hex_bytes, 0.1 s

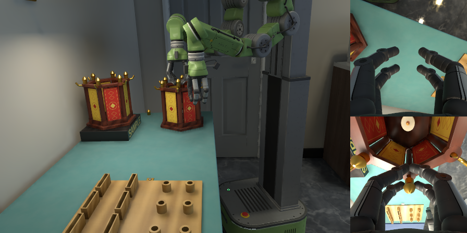R 2 228 1211, -2 99 -13, 99 0 -12, 0, tips 18 -5 146, 18 8 146, -18 17 146, -18 -15 146. L 72 261 999, 0 100 0, 20 0 -98, 32, tips 18 24 146, 18 -24 146, -18 -25 147, -18 24 147. Base. Camera 455, -2 31 95, 100 6 0

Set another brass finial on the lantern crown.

8067FE838800800800FFF800800800800800800800800800800800800800800800800800800BE5800800800800800800800800800800800800800800800
